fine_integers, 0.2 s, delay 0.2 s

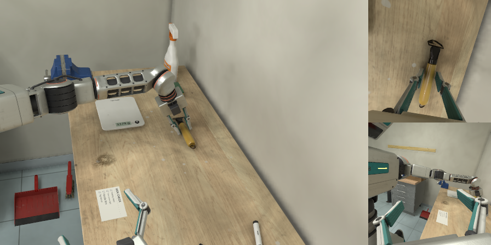R 449 -52 1149, -28 96 -7, 89 29 34, 144. L 842 499 910, 42 6 -91, 91 0 42, 35. Camera 417 -552 1753, 30 75 -58, 95 -31 9
44890,-5173,114910,-8078,-16030,-12248,14389,84194,49917,91029,19914,20197,5038,3543

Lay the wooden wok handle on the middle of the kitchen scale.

44893,-5174,114902,-8077,-16027,-12247,14393,84192,49906,91014,19912,20201,5048,46
